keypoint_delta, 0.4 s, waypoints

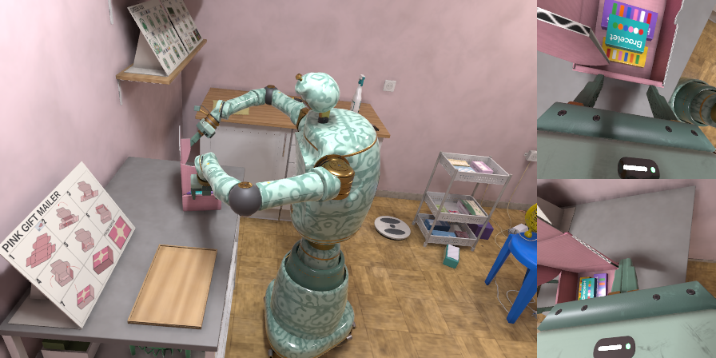R -275 717 1441, -64 68 -36, -34 17 92, 0. L -167 797 1164, -9 90 43, 98 0 19, 76. Base. Camera 877, 5 51 86, 100 -10 0

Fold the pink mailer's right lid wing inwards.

R534501457502501498502501498 L499506502506501498497500498 B500500500
